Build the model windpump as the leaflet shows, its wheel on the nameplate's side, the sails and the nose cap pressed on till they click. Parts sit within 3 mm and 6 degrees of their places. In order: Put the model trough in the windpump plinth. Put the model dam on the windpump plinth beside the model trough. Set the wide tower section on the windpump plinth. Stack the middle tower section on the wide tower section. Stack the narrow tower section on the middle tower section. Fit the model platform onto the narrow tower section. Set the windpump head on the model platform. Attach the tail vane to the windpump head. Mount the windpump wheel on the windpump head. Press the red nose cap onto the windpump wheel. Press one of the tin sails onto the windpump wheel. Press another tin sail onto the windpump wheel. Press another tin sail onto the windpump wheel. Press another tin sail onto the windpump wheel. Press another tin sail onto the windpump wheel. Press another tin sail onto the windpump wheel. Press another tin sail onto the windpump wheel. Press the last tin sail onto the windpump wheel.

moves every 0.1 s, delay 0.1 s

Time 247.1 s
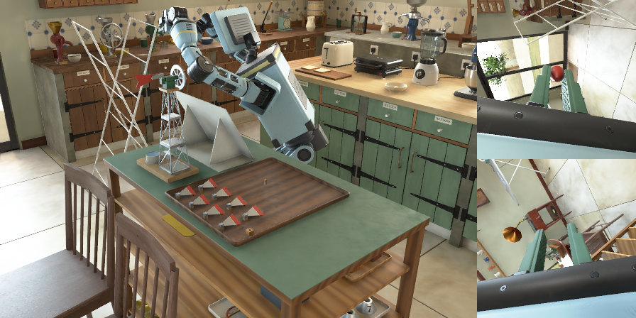C524 R407615940423554467555583508030e484637999 L394587865443542571506588453017e456620781

B528476564
B529474567
B531473570
B532472573
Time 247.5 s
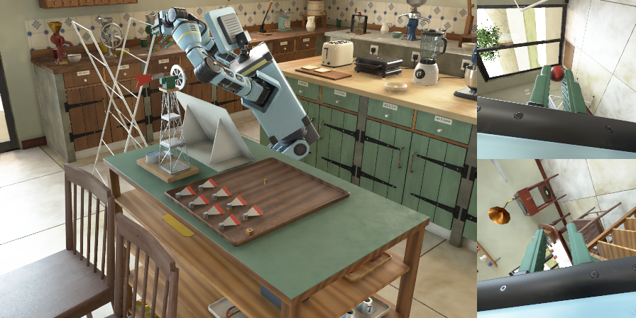C524 R388615925430554454553583517030e458637999 L388587849432542560514588455017e462620778

B533472576
B534471579
B536470582
B537469583
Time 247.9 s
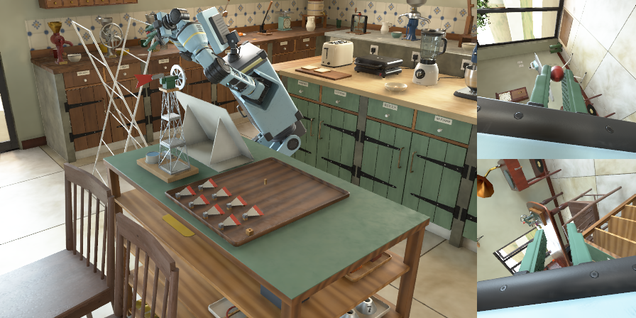C524 R366615897444554437546583530030e409637986 L386587823418541540525588460017e476620774

B537468584
B537468585
B538468587
B539467588
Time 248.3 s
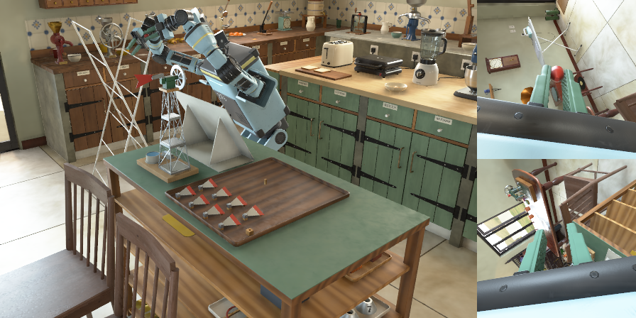C524 R351615865462554425537583541030e370637962 L389587799411541518535588468017e489620774

B539467588
B538467587
B538468586
B538468585
